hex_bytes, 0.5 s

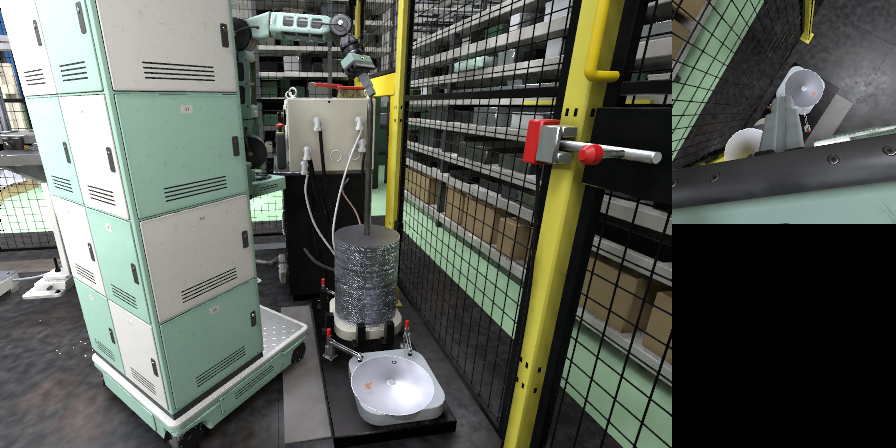R 113 -36 1251, 42 85 -33, -61 0 -79, 0. Camera 1076, 0 31 95, 100 0 0

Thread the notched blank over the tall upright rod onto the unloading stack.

9387FD618800800800FFF
